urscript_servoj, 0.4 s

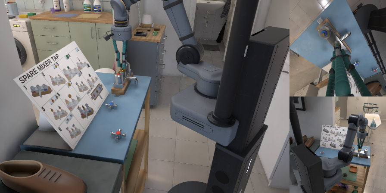R joints 16 -32 19 98 -20 73 48, 548 58 120, 0 0 -100, -79 -62 0, 20. Torso joints 737. Base. Camera -286 796 563, 58 -64 -50, -73 -68 2
servoj([0.2740, -0.5619, 0.3367, 1.7190, -0.3538, 1.2754, 0.8381])
rq_move(215)
set_torso([0.737])
set_base([0.000, 0.000, 0.0000])

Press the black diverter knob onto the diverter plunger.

servoj([0.2769, -0.5647, 0.3597, 1.7419, -0.3353, 1.2213, 0.8560])
rq_move(232)
